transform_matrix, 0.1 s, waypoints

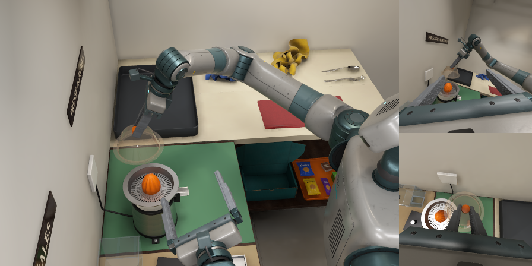R 682 -263 1099, 44 7 -89, 17 -98 1, 24. L 475 26 1200, 36 -93 -7, -85 -36 39, 128. Camera 386 616 1948, 9 -72 -69, -99 -12 0
right matrix: 0.881 0.174 0.440 0.682 0.158 -0.985 0.072 -0.263 0.446 0.006 -0.895 1.099; gripper: 0.024
left matrix: 0.389 -0.849 0.358 0.475 0.079 -0.357 -0.931 0.026 0.918 0.390 -0.072 1.200; gripper: 0.128

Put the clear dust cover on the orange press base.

right matrix: 0.868 0.243 0.432 0.642 0.216 -0.970 0.112 -0.193 0.446 -0.003 -0.895 1.107; gripper: 0.016
left matrix: 0.388 -0.849 0.358 0.475 0.079 -0.357 -0.931 0.026 0.918 0.390 -0.071 1.200
